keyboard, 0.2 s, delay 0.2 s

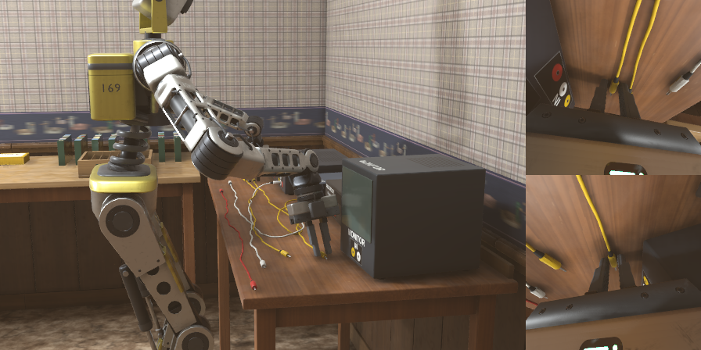R 136 471 1429, 21 94 -26, 96 -14 25, 17. L -35 473 2275, -1 94 33, -99 3 -12, 21. Base. Camera 489, 0 20 98, 100 1 0

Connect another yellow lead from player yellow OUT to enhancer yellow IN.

R> x17 L> x21
